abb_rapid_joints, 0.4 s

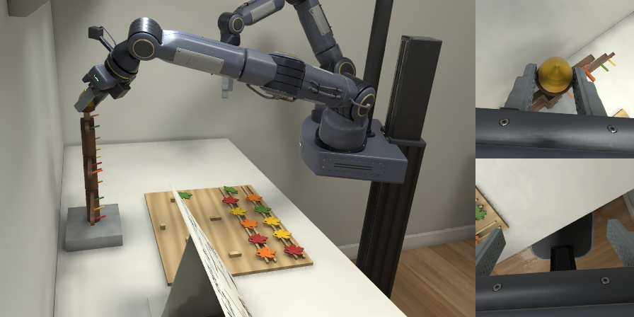R joints -30 37 4 89 -21 67 44, 446 4 286, 0 0 -100, 0 -100 0, 110. L joints 47 60 76 32 123 -65 -37, 700 529 339, 68 -16 -71, -24 -97 -1, 38. Torso joints 574. Base. Camera 252 1440 591, 9 -93 -36, -99 -12 6
T_ROB_R: MoveAbsJ [-30.0,37.3,4.2,88.8,-20.9,66.9,44.1], vmax, fine, tool0;
T_ROB_R: g_MoveTo 110.0;
T_ROB_L: MoveAbsJ [47.2,59.6,75.8,32.0,123.3,-65.2,-36.9], vmax, fine, tool0;
T_ROB_L: g_MoveTo 37.8;
Set_torso [573.8];
Set_base [0.0,0.0,0.0];

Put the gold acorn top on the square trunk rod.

T_ROB_R: MoveAbsJ [-30.0,37.2,4.2,88.9,-20.9,66.9,44.1], vmax, fine, tool0;
T_ROB_L: MoveAbsJ [47.9,58.9,75.0,34.3,122.6,-63.4,-33.3], vmax, fine, tool0;
T_ROB_L: g_MoveTo 28.1;
